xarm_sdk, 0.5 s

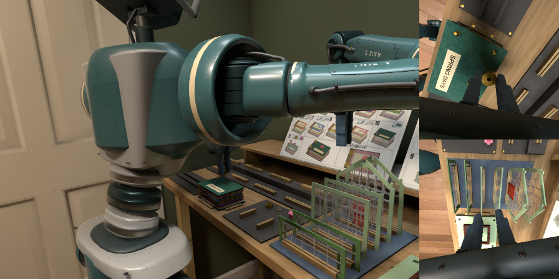R 346 -290 259, 0 0 -100, 100 1 0, 22. L 398 147 91, 0 0 -100, 100 0 0, 24. Base. Camera -300 -516 409, 68 71 -20, 71 -70 -7
right.set_servo_cartesian([346.4, -290.1, 258.9, 180.0, 0.2, 90.8])
right.set_gripper_position(167)
left.set_servo_cartesian([398.1, 147.1, 90.7, 179.8, -0.1, 89.8])
left.set_gripper_position(184)
base.move(0.0, 0.0, 0.0)

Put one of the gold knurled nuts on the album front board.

right.set_servo_cartesian([346.3, -290.1, 258.9, 180.0, 0.2, 90.8])
left.set_servo_cartesian([399.2, 178.3, 86.8, 179.7, -0.3, 89.8])
left.set_gripper_position(3)
base.move(-0.2, 0.0, 0.0)
